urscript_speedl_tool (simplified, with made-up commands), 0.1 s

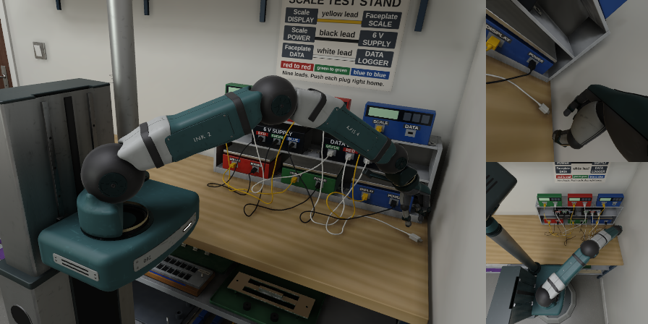R 505 488 855, 16 98 -9, 88 -10 46, 20, tips 15 23 124, 15 72 125, 6 43 74. Base. Camera 584, 2 37 93, 100 -5 0

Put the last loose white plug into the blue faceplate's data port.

speedl(in_tool([0.047, 0.127, 0.066, -0.08, -0.78, -1.11]), a=5)
rq_move(203)
set_thumb([0.000, 0.000, 0.000])
set_index([0.000, 0.000, 0.000])
set_middle([0.000, 0.000, 0.000])
set_base([0.000, 0.000, 0.00])
